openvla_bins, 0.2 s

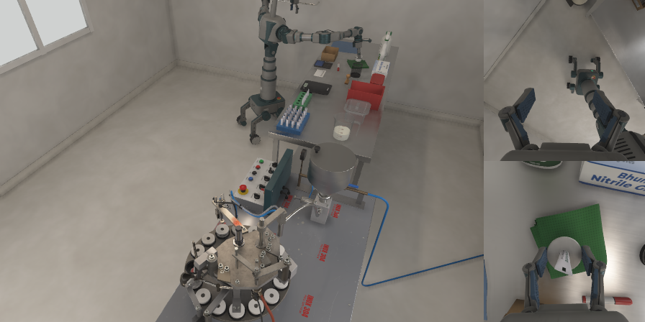R 1018 -915 2921, 26 75 61, -19 66 -73, 59. L 519 -1486 3345, 1 75 66, 37 61 -70, 96. Base. Camera 1297, -1 -75 -66

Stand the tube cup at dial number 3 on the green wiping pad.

128 131 130 128 128 128 131 128 128 128 128 128 128 255 128 128 128
